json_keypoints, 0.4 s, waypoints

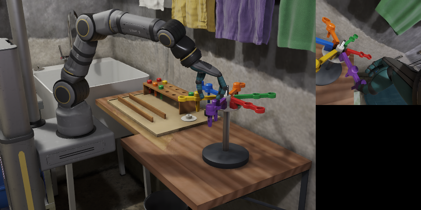R 343 -447 271, 3 1 -100, 77 -64 2, 34, tips 12 16 105, 18 62 106, 3 62 105. Base. Camera -311 -1288 632, 46 82 -34, 86 -50 -3
{"arm": {"points": [339.4, -448.5, 391.2, 322.0, -430.3, 270.8, 363.3, -464.6, 271.6], "thumb": [12.5, 15.8, 104.7], "index": [17.7, 62.3, 105.6], "middle": [3.2, 62.0, 104.9]}, "base": [0.0, 0.0, 0.000]}

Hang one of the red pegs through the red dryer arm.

{"arm": {"points": [434.7, -317.7, 396.0, 414.6, -301.9, 275.7, 459.8, -330.9, 276.3], "thumb": [12.7, 15.9, 104.7], "index": [17.6, 62.2, 105.6], "middle": [3.2, 62.1, 104.9]}, "base": [0.0, -0.1, 0.000]}
